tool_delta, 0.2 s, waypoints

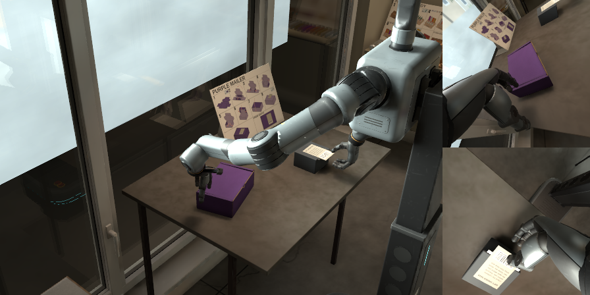R 483 1177 1837, -66 52 54, 40 85 -33, 31, tips 17 23 123, 26 71 125, 6 70 125, -15 71 121. L -65 1115 1503, -2 100 -6, -15 -6 -99, 77, tips 17 0 124, 28 -93 125, 6 -93 125, -17 -93 121. Camera 1263, 0 53 85, 100 0 0

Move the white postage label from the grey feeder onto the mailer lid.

R499495516500501501501t500499500i500500500r500501500 L500500500500500500499t500500500i500501500m500500500r500500500
